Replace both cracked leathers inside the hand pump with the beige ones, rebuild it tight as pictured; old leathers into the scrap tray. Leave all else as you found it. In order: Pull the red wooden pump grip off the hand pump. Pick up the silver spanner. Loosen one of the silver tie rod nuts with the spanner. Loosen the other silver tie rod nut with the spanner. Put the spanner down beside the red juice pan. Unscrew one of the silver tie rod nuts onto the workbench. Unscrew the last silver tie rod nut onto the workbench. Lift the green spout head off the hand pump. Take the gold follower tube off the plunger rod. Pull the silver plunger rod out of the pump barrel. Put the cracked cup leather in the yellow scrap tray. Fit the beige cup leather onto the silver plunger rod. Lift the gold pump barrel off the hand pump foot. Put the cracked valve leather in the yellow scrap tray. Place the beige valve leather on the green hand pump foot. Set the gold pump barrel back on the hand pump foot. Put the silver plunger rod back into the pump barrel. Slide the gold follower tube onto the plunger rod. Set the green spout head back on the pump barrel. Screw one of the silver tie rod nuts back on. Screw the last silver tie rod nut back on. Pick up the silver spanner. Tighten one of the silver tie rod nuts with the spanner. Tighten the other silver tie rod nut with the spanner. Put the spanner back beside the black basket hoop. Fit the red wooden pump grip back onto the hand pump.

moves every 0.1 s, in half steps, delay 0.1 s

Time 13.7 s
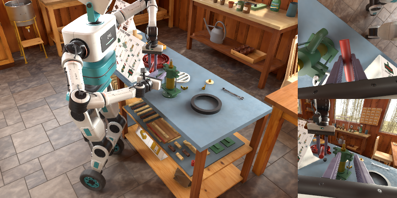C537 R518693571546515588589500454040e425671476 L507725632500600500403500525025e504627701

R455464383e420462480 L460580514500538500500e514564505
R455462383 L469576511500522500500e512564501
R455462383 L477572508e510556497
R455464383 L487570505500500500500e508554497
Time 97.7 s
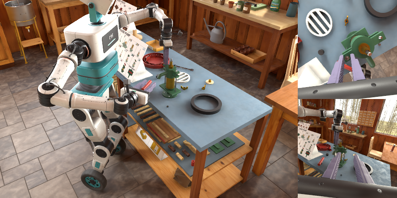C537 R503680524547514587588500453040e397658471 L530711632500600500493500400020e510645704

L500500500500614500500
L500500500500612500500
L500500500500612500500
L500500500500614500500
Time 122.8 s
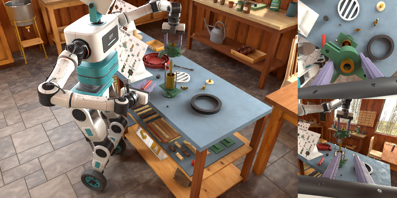C537 R503680525547514587588500453040e397658471 L539681615500600500597500477070e517631683

L523544412e520514420
L525552410e516520415
L520552420e509518427
L517550433
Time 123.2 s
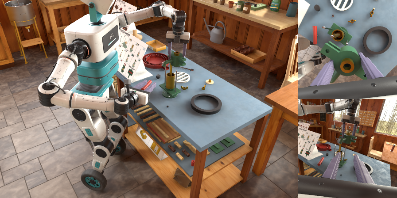C537 R503680524547514587588500453040e397658471 L545693596499600501597501477070e521635664

L515550445
L513558451
L510566457
L508572463
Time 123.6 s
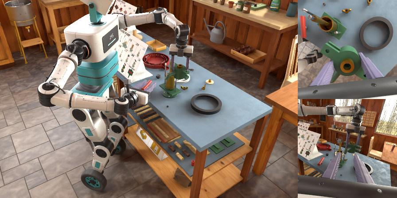C537 R503680524547514587588500453040e397658471 L548705585500600501597500477070e522640655

L509578471
L506586476
L504594480
L503598486
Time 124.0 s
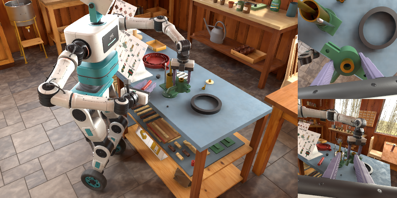C537 R503680524547514587588500453040e397658471 L550725578500600501597500477070e521650647

L501600492
L500592498
L500554500
hold
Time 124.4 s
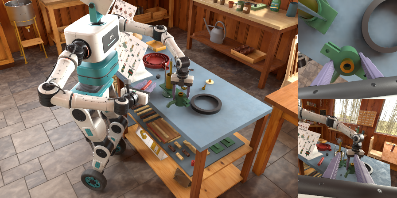C537 R503680524547514587588500453040e397658471 L550751576500600501597500477070e519665641

hold
hold
hold
hold
L498512500498500502500
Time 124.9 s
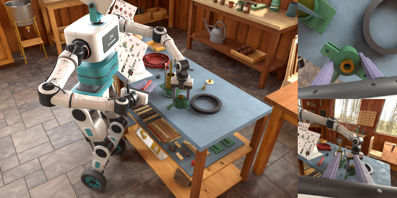C537 R503680524547514587588500453040e397658471 L551751576500600500597500477070e519664642

L496530500498500504500
L496528502
L498518500500500500520
L498506498
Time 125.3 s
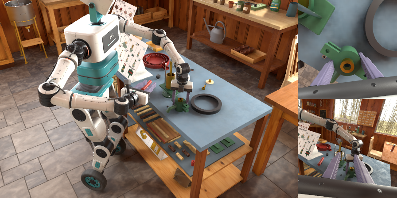C537 R503680524547514587588500453040e397658471 L550758577499600500597501477070e518669640

L498500500
hold
hold
hold
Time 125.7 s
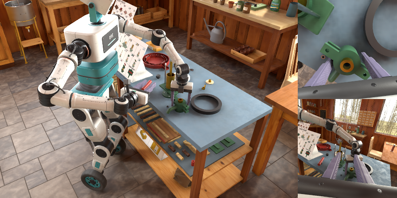C537 R503680524547514587588500453040e397658471 L550758576499600499597501477090e518668640

hold
hold
hold
L500452500
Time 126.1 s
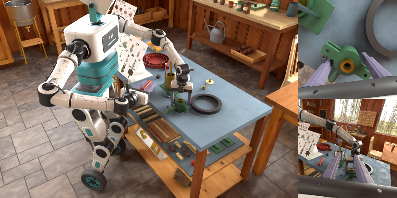C537 R503680524547514587588500453040e397658471 L550758576499600500597501477090e518669640

L500404500
L499384508
L494388518500500502460
L490394537500500500460
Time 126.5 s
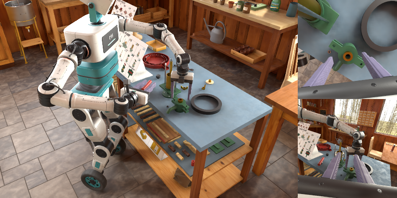C537 R503680524547514587588500453040e397658471 L550735578499600499597501477090e521656647

L484402557500500500460
L481406574
L476408586502498502468
L475408590
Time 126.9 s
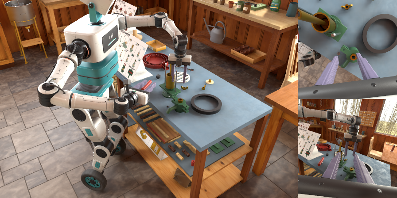C537 R503680524547514587588500453040e397658471 L545714593500600499597499478050e522645666

L475408592e483448589
L473406594502498502500e478452586
L473412594
L479440574
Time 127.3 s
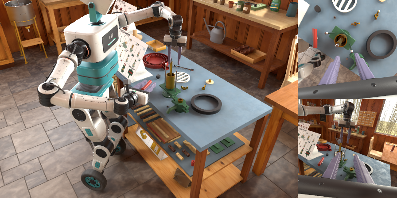C537 R503680524547514587588500453040e397658471 L539694614500600499598499479045e517635686

L487474549502500500500
L496492524
L499498508
L500500502502500502500
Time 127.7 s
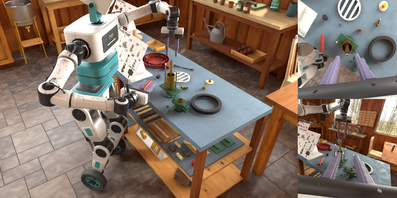C537 R503680524547514587588500453040e397658471 L538690620501600499598499479045e515634691

hold
L500506500
L500534500
L500562500
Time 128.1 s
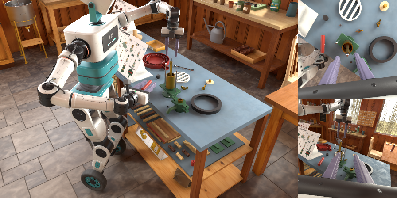C537 R503680524547514587588500453040e397658471 L538693620500600500598500479045e515636691

L502576502
L502574502
L500558502
L498538500
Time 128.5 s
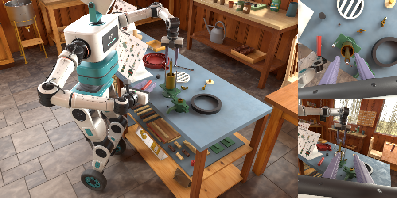C537 R503680524547514587588500453040e397658471 L538709621500600500598500479045e516642692

L500518500
hold
L500500500
L500500500500500500460
L500500500500500500460
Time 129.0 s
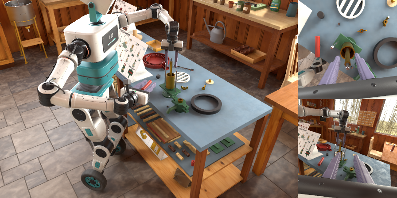C537 R503680524547514587588500453040e397658471 L538711621500600500598500479045e516643693

L500500500500500500460
L500500500500500500465
hold
hold
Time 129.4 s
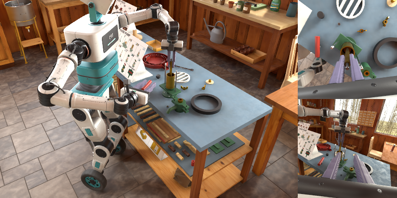C537 R503680524547514587588500453040e397658471 L538711621500600500598500479016e516643693

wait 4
L500454500
L500408500
L500390498
L498392498e493450489
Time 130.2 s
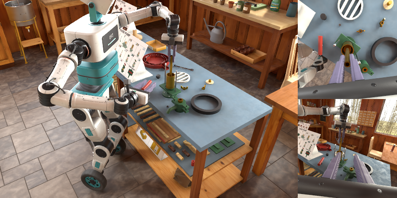C537 R503680525547514587588500453040e397658471 L538695621500600500598500479016e516637692

L500392500e491446487
L500394500e485434487
L500396500e475418486
L500398500e467414485
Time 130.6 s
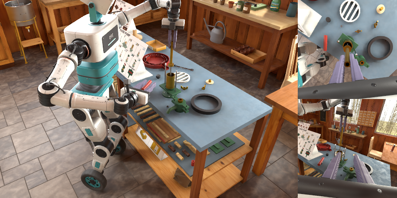C537 R503680525547514587588500453040e397658471 L538672621499600500598501479016e512622689

L492412499e465426487
L482438498500506498500e467440493
L462490498500528498500e477470510
L444538499500548500500e492502525
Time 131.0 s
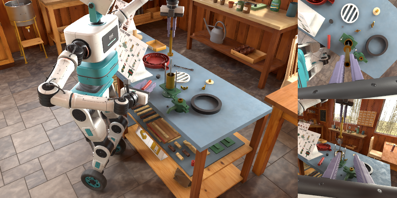C537 R503680524547514587588500453040e397658471 L535658620500600500597500474016e506611687

L434568500500558500500
L432576499500560502500
L440576498500558502500
L452574497500556502500
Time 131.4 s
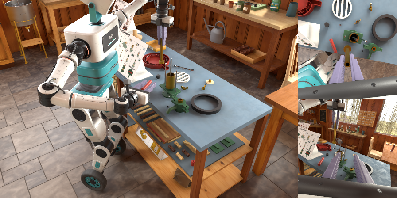C537 R503680525547514587588500453040e397658471 L520674620501600500576499435016e506614693

L460576498500542502500
L464580499500526502500
L470588499500514500500
L476594500
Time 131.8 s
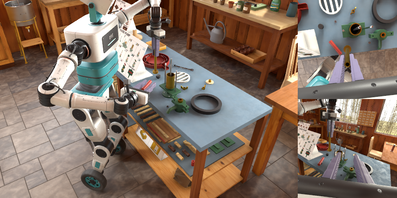C537 R503680524547514587588500453040e397658471 L511695619501600500554499416016e510624695

L482598500
L486602501
L490604499
L496598500
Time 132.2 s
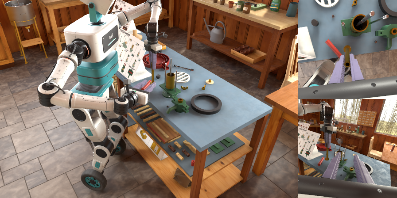C537 R503680525547514587588500453040e397658471 L508718619501600500554499416016e514633692

L498558502
L498516502
L500498500
hold
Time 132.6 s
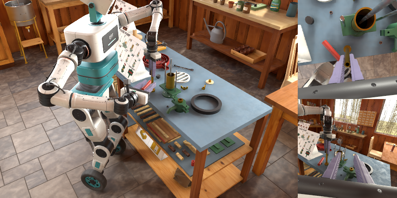C537 R503680524547514587588500453040e397658471 L507726620500600500554500416016e516637691

L500502500
L500518500502500502500
L500536498
L502534498
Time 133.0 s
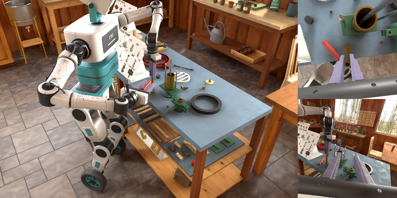C537 R503680524547514587588500453040e397658471 L508730619499600501554501416016e517640690

L502522500500500500530
hold
hold
L500500500
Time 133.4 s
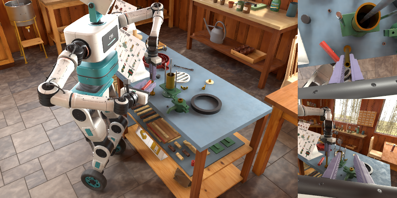C537 R503680525547514587588500453040e397658471 L508733619499600501554501416016e517641689

hold
hold
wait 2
L500452500e493470511
L500404500e484448517
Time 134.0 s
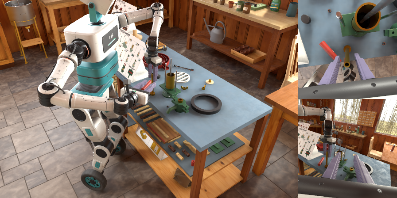C537 R503680524547514587588500453040e397658471 L508732619499600501554501416046e516639690

L504386500e480446518
L510390501500500500494e480456516
L526402501e483462512
L542416502
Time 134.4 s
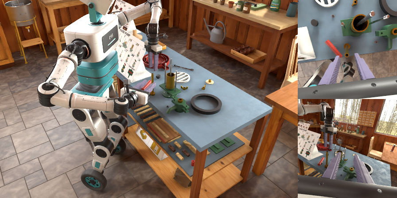C537 R503680524547514587588500453040e397658471 L510707619500600500554500416046e512628694

L564430500
L582444500
L602460502
L608472502
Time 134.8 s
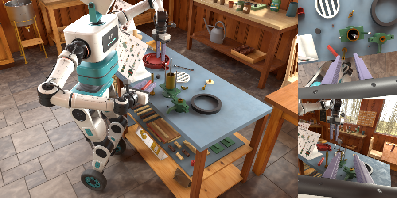C537 R503680524547514587588500453040e397658471 L525693620499600500554500416040e512626693

L570486503
L524496500
hold
hold
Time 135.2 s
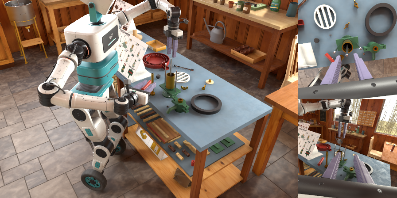C537 R503680524547514587588500453040e397658471 L538690620499600500554501416040e513626691

L500528502
L500556502
L500564502e504518504
L498560502
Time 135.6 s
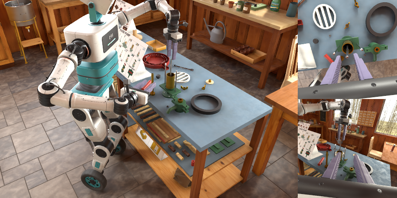C537 R503680524547514587588500453040e397658471 L538698621499600500554501416040e514630691

L498544500
L500528500
L500512500
hold
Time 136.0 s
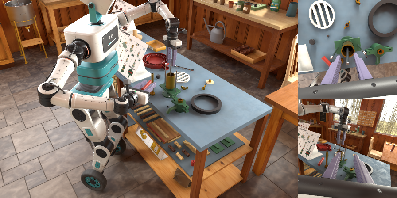C537 R503680525547514587588500453040e397658471 L537707621499600500554501416040e514632692

hold
L500500500500500500460
hold
hold
hold
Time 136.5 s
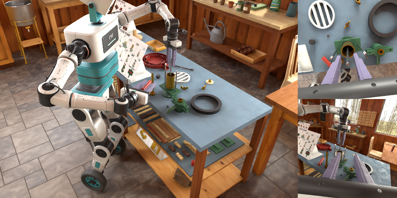C537 R503680524547514587588500453040e397658471 L537707621500600500554501416027e514632692

hold
hold
hold
hold
L500452500
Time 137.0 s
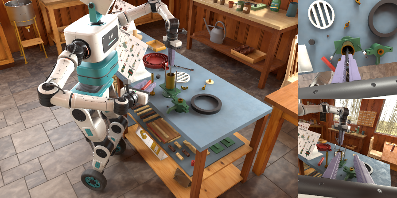C537 R503680524547514587588500453040e397658471 L537707621500600500554500416008e514632692

L500404500
L500384500
L500388500500500498500
L498388504
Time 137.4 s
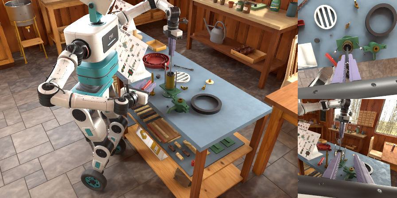C537 R503680524547514587588500453040e397658471 L537684621499600500554501416008e512624691

L495388510e480454496
L490402521e477458506
L483420532
L473442550
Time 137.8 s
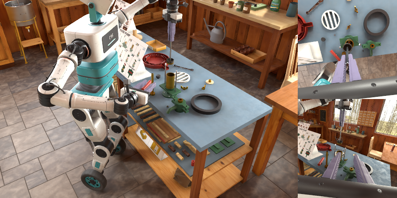C537 R503680524547514587588500453040e397658471 L535662625500600500554500416008e507616692

L468462561e465490553
L468484561e463494555
L471502553e471506549
L476516544
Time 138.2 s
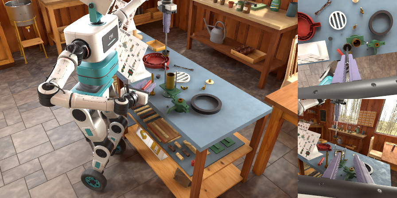C537 R503680525547514587588500453040e397658471 L528658638500600500554500416008e500615704

L480528536
L483540530
L485552527
L486566525
